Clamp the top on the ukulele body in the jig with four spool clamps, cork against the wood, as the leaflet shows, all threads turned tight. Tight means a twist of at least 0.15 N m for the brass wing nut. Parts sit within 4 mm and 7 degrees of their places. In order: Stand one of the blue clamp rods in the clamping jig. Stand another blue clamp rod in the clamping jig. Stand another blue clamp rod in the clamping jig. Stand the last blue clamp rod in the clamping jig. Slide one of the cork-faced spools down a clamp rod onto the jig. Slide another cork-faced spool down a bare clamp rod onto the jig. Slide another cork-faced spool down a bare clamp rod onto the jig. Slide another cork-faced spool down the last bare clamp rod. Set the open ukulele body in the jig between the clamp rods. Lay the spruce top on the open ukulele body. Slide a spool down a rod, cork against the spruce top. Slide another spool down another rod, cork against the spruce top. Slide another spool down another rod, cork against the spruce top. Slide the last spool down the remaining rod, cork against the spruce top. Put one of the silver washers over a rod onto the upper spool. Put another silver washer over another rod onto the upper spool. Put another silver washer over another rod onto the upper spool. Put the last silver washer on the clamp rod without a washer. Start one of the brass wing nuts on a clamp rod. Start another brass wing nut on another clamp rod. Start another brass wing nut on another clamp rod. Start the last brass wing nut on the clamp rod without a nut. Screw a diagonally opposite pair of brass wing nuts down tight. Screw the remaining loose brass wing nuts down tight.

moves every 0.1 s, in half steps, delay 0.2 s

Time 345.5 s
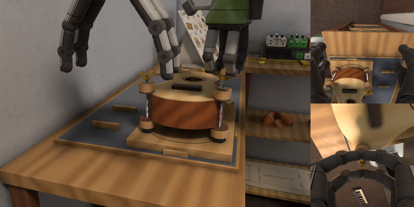C520 R534533376500600500551500586000t519492630i518506631m482508630r482493630e594482424 L489519342500600500405500531126t518571647i518429647m482429647r482571647e560483352

hold
hold
R502502501
R502504501
R502506501
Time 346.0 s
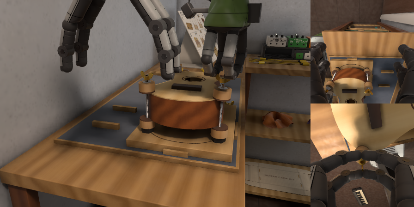C520 R533534376500600500551500586000t519492630i518506631m482508630r482493630e594482424 L489519342500600500405500531126t518571647i518429647m482429647r482571647e560483352

R502508501
hold
hold
R502502501500542500500i500493495m500493496r500508495
R502500501500586500500t499504498i500492495
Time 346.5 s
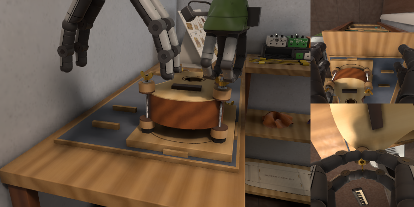C520 R533535376500600500551500586000t519492630i518506630m482508630r482493630e594483424 L489519342500600500405500531126t518571647i518429647m482429647r482571647e560483352

R502500501500608500500e498508499
R502500501500610500500
R502500501500608500500t500504498
R503500503500608500500
R503500503500608500500
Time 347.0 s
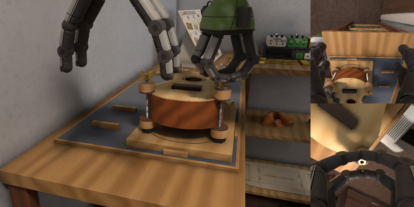C520 R533535376500600500597500524000t518492630i518506630m482508630r482493630e593485424 L489519342500600500405500531126t518571647i518429647m482429647r482571647e560483352

R502500501500608500500
R502500501500608500500
R504500501500608500500
R504500501500608500500
R502500501500608500500
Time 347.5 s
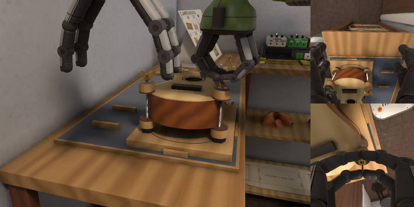C520 R533535376500600500574500433000t518492630i518506630m482508630r482493630e593489423 L489519342500600500405500531126t518571647i518429647m482429647r482571647e560483352

R502500501500606500500
R502500501500608500500
R502500501500608500500
R502500501500602500500
R502500501500564500500
